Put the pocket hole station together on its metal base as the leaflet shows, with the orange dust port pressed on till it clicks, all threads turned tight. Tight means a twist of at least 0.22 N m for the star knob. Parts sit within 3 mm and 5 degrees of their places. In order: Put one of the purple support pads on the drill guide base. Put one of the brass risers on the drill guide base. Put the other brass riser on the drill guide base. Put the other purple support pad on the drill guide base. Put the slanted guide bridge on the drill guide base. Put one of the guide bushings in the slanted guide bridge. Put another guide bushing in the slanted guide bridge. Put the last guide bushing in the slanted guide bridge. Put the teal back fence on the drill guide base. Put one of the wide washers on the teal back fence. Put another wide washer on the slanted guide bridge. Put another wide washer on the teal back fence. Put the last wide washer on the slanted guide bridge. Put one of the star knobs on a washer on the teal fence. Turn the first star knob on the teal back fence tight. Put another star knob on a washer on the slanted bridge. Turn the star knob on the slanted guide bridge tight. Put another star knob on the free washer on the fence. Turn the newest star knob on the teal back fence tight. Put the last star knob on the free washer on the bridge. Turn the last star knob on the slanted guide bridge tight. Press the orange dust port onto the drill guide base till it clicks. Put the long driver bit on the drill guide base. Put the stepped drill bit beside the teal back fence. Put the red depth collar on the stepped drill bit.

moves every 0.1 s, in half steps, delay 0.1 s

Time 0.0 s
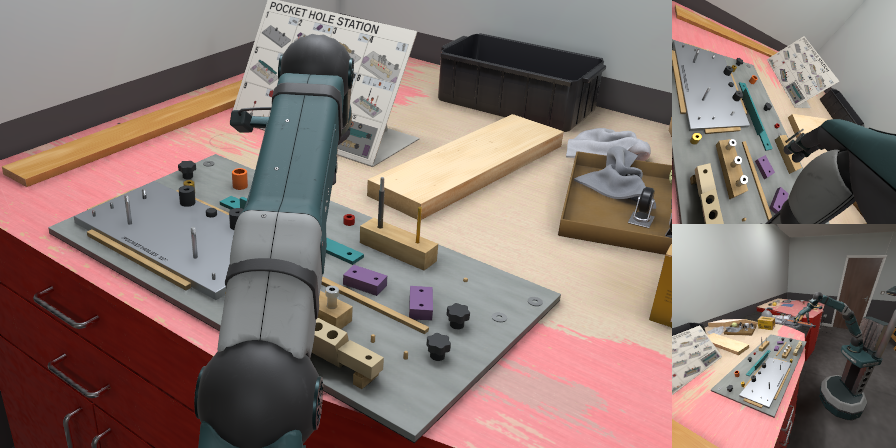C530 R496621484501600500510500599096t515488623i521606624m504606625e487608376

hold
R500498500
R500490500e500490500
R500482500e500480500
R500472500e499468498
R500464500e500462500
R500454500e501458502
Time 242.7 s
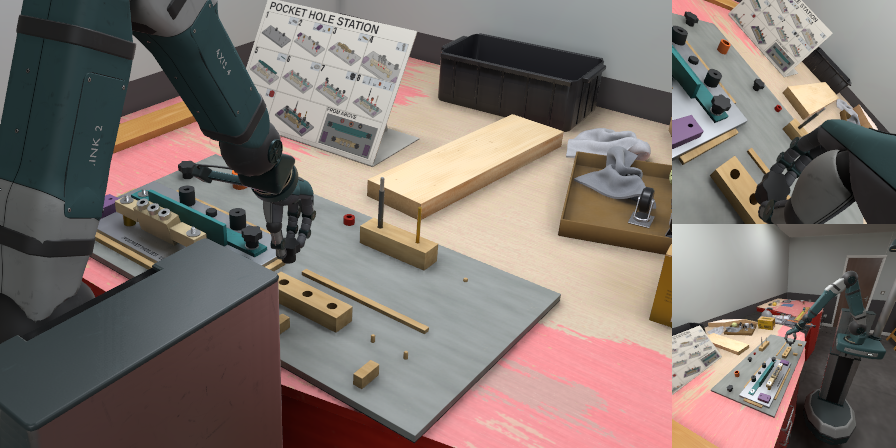C530 R484656513500600500546500589026t515524624i524565625m506564625e447536437

B554500504
B561500504
B563500504
B562500504
B558500504
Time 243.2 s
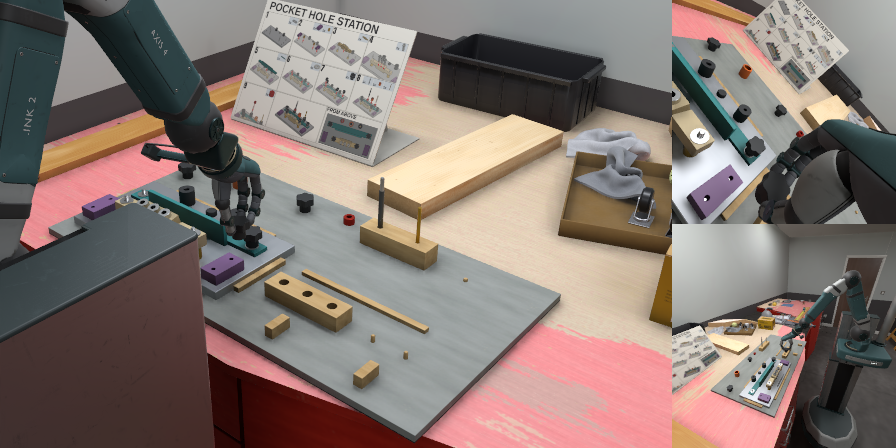C530 R462656532500600500545500589026t515524624i524565625m506564625e426536454

B549500504
B537500503
B522500502
hold
hold
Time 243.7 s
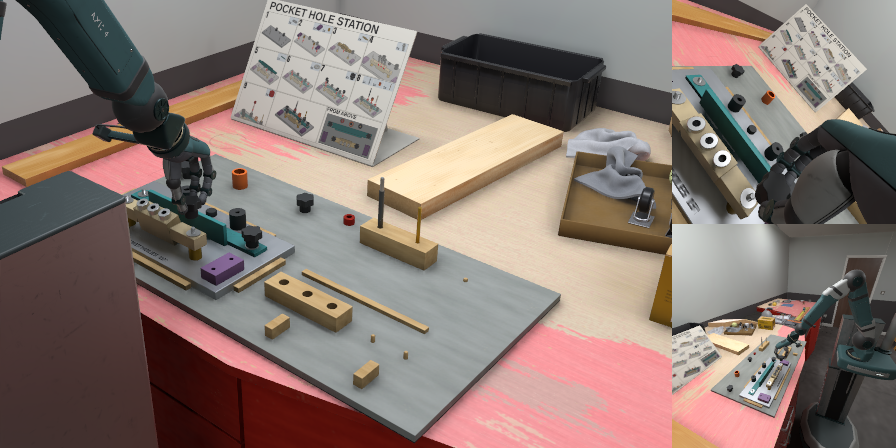C530 R442656546500600500544500590026t515524624i524565625m506564625e408536468

hold
hold
hold
R501508502 B500500500
R501518504
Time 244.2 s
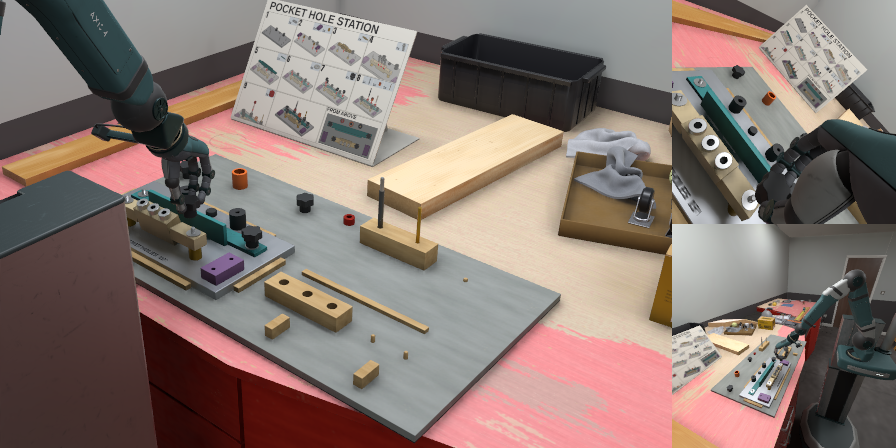C530 R442656546500600500544500590026t515524624i524565625m506564625e408536468

R502522506
R500520506
hold
R500504500
hold
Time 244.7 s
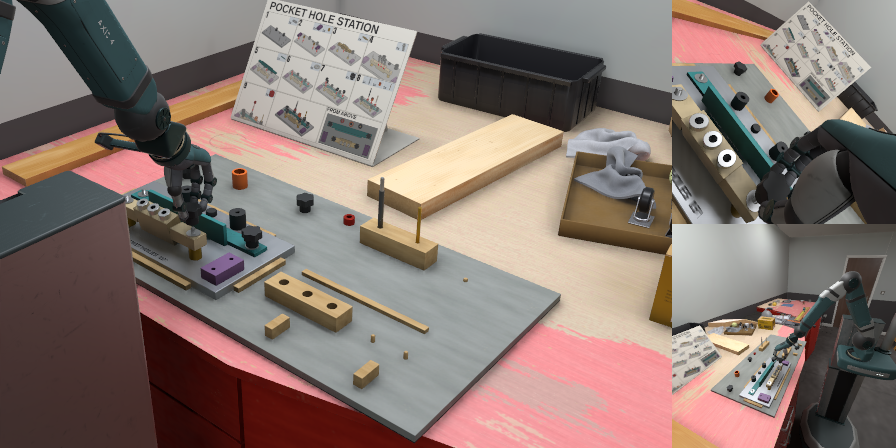C530 R443660547500600500544500590026t515524624i524565625m506564625e410537472

hold
R501506497501502502500
R501512497499504503500
R501516497
R502512499
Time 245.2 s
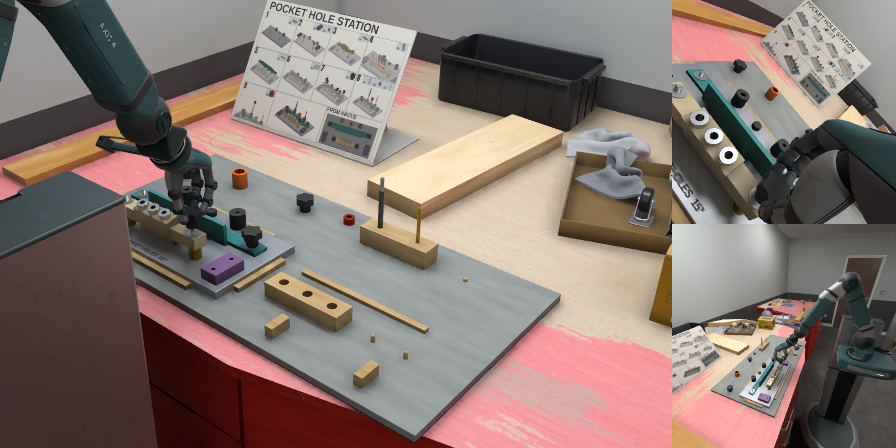C530 R443662547499600500546501589026t515524624i524565625m506564625e410538473

hold
R500502500
hold
hold
R500502500
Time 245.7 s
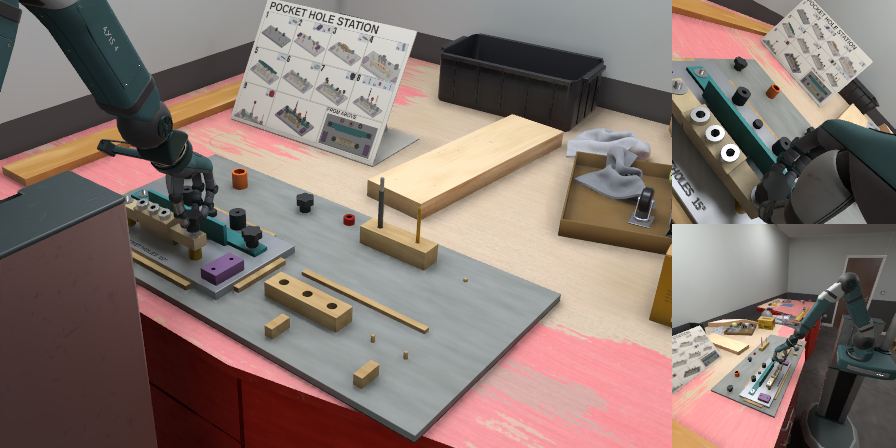C530 R443663547499600499546501589026t515524624i524565625m506564625e411539474

hold
R500504500
R500504500i499492498
hold
Rt501516496i499491497m500493497
Rt501518495i498490497m500492497
Rt501520495
Rt501515496i499492498m500494498
Rt500505499i500497499m500498499
Rt500499500i500501500m500501500
Rt500497500i500503500m500503500
Rt500495500i500505500m500505500
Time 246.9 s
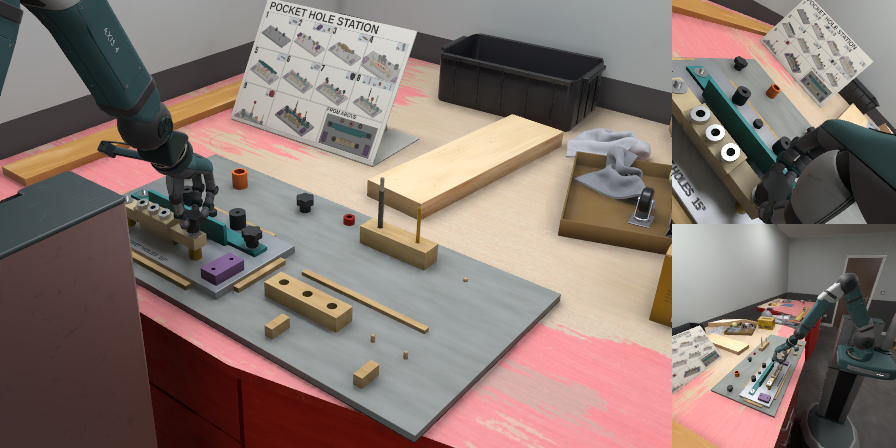C530 R443664547499600500546501589027t515523624i524565625m506564625e411539475

Rt501493500i500510500m500512500
Rt501496500i500508500m500510500
Rt500499500m500506500
Rt500502500i500501500
hold
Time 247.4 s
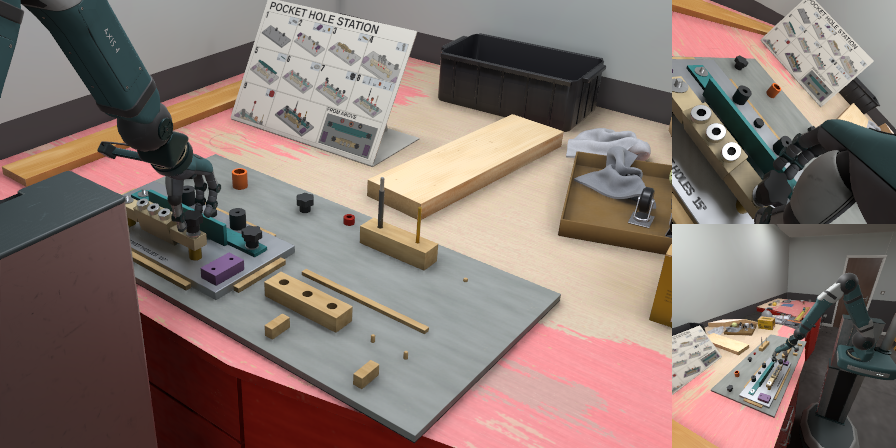C530 R443664547499600499546501589043t515518624i524575625m506575625e411539475

hold
R502498506501498497500
R501496510501496497500
R501496508
hold
R501498502
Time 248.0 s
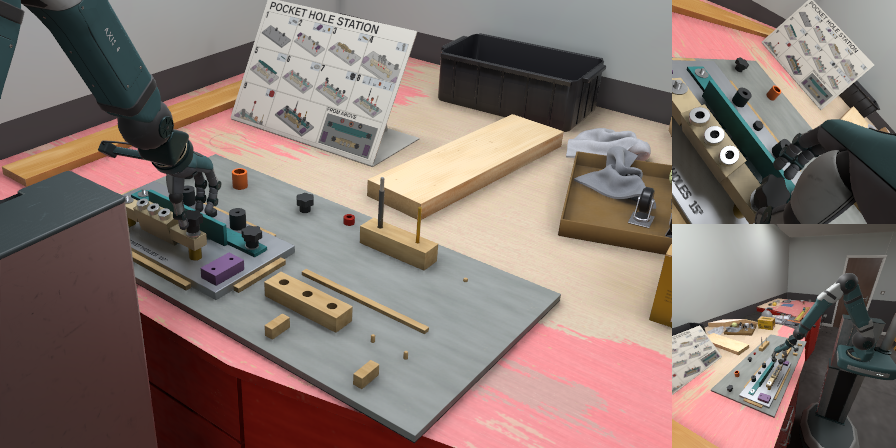C530 R443664548500600500544500590043t515517625i524575625m506575625e411539475

hold
R499500504t501502500
R492500513500498500500t501503500
R486500526500494500500
R487500536500494500500t502505499
R496500537500496500500t502507499
R511500532t501509499
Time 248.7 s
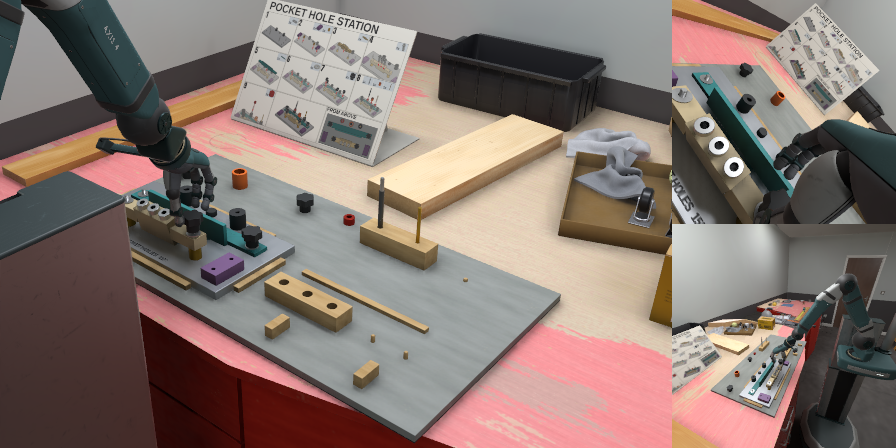C530 R441664552500600500542500591047t515514625i524575625m506575625e411540477

R522500526500502500500t499510499
R530500515500504500500t496510499
R535500505500506500500t493508499
R532502489500506500500t491503499
R526502476500506500500t492498500
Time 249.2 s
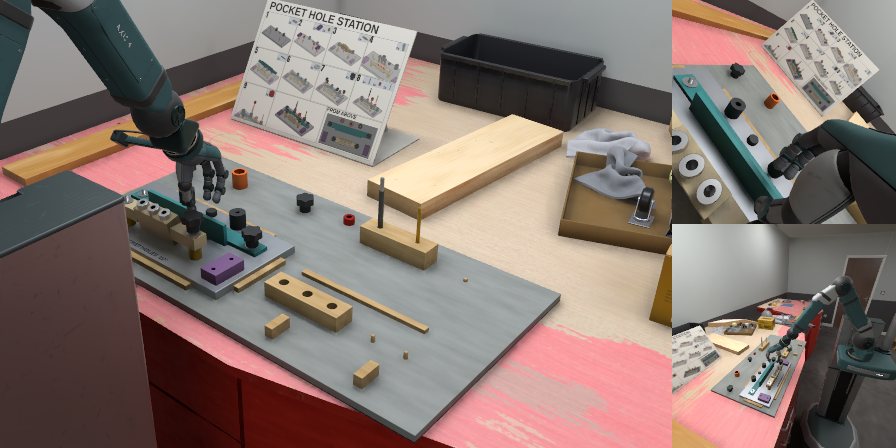C530 R446664558500600500544500590035t520526624i524575625m506575625e413543480

R514502468500506500500t494495500
R503502465t495492501
R491504467t497490501
R480504471500498500500t500489502
R468504481500496500500t503488502
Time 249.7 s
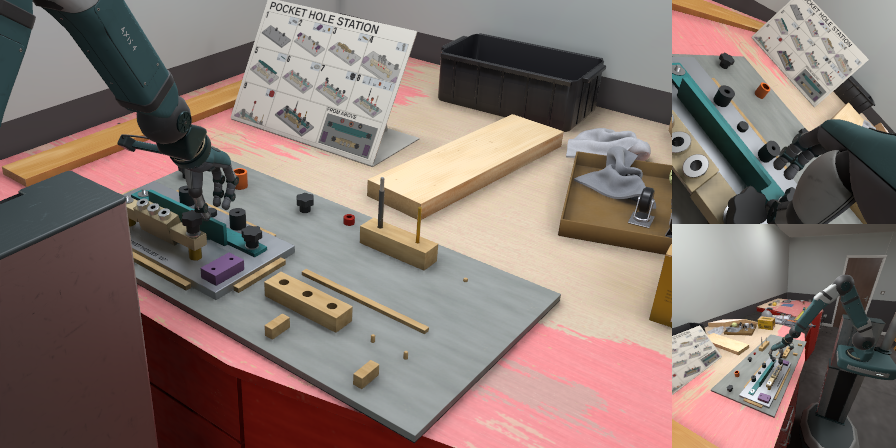C530 R450664552500600500547500588034t510526623i524575625m506575625e414541477

R464502493500494500500t505490502
R465502510500492500500t507493501
R473502520500492500500t508498501
R483502529500494500500t508501500
R495502534t507505500
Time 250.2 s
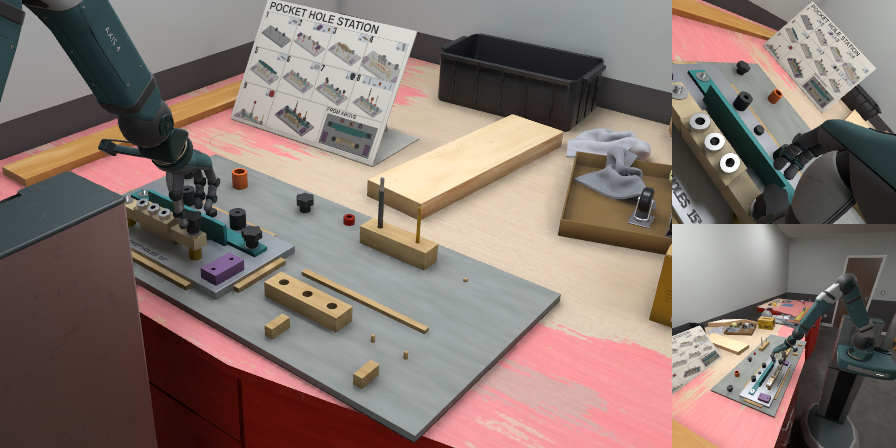C530 R442664551500600500542500591049t512511625i524575625m506575625e411540476

R509500533t505507500
R520500527500502500500t502510500
R529500516500504500500t499511499
R535500503500506500500t496511499
R534502488500506500500t494508499
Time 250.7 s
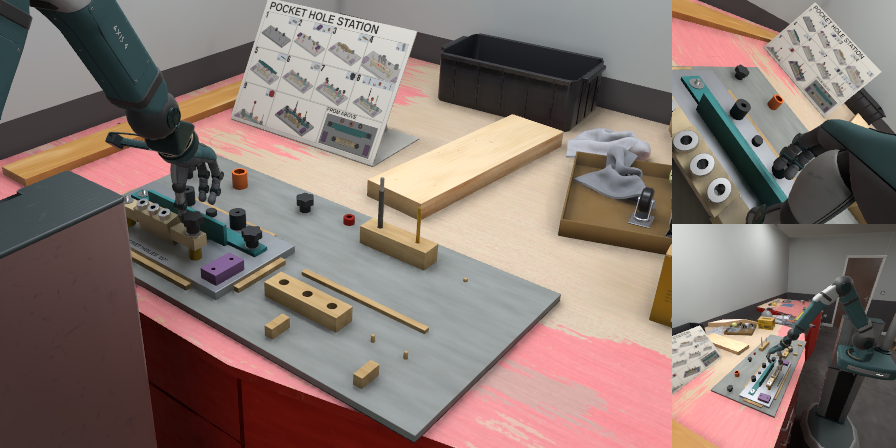C530 R444664558500600500542500591045t523515625i524575625m506575625e413542480

R528502476500506500500t492503500
R514502468500506500500t491498500
R502504463t491494501
R490504465t492490501
R479504469t496487502
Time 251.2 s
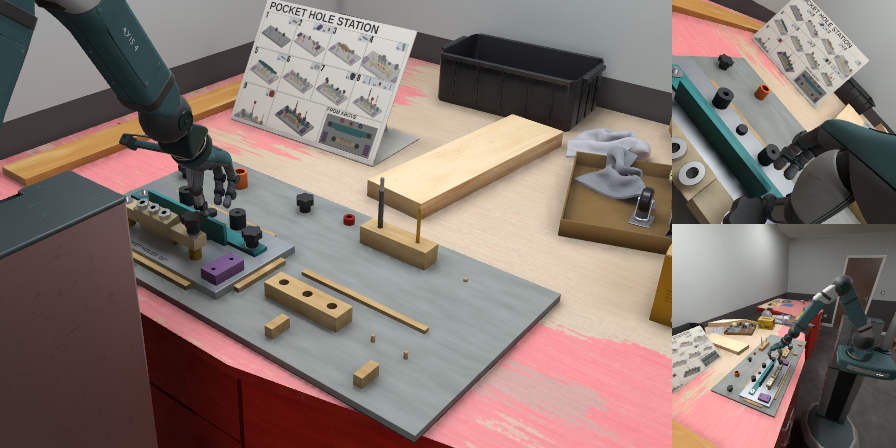C530 R450664553500600500547500588030t515530623i524575625m506575625e414542478

R468504481498496501500t500486502
R464502493500492500500t503487502
R465502510500492500500t507491501
R471502520500492500500t509496501
R482502527t509501500
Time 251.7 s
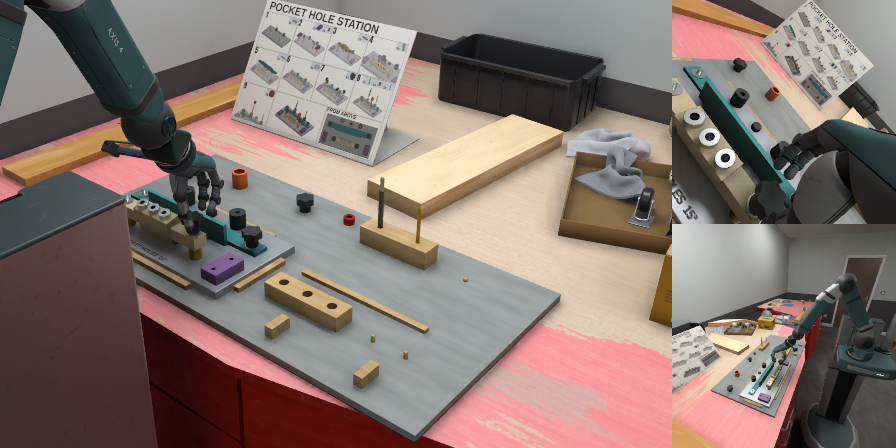C530 R444664550500600500544500590048t508513624i524575625m506575625e412540476

R496500531500496500500t508505500
R510500530500500500500t505507500
R520500527500502500500t503509499
R529502516500504500500t500511499
R535500505500506500500t496512499
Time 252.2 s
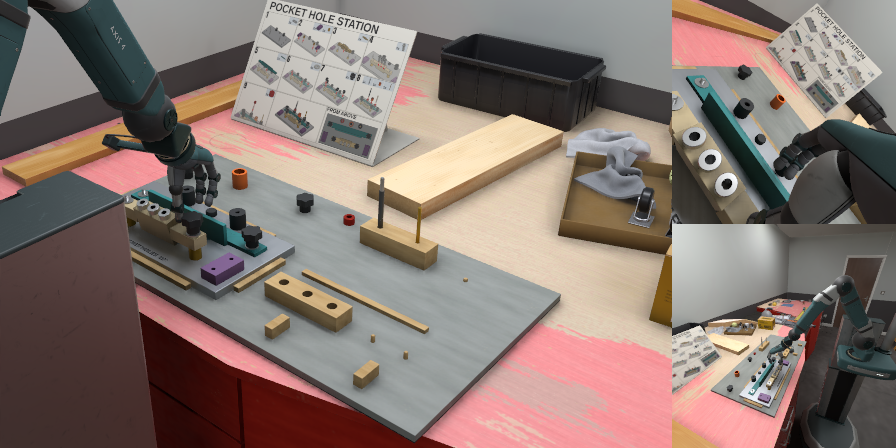C530 R443664557500600500542500591050t521510625i524575625m506575625e412542480

R535500490500508500500t494510499
R528502476500506500500t492504500
R514504468500504500500t490499500
R502504463500504500500t490495501
R488504466500500500500t491491502
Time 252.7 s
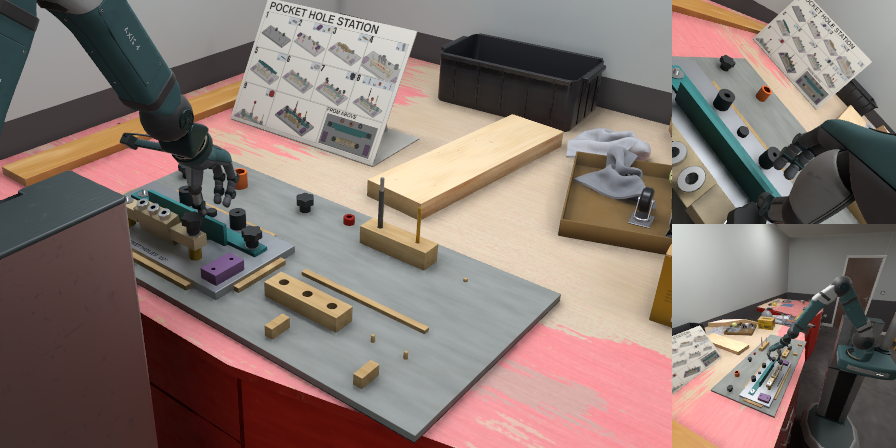C530 R450664555500600500547500588031t519529622i524575625m506575625e415542479

R479504469t495488502
R468504479500494500500t499486502
R464502493500494500500t503487502
R465502508500492500500t507490501
R471502520500492500500t509496501
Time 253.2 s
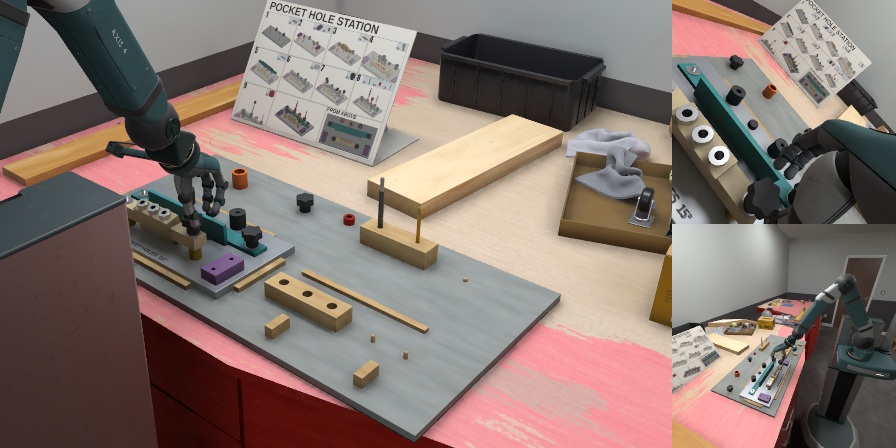C530 R445664549500600500545500589043t506517624i524575625m506575625e412540476

R484502529t509500500
R496500533500496500500t508504500
R508500531500500500500t506507500
R520500527500502500500t504510500
R530500515500504500500t501512500
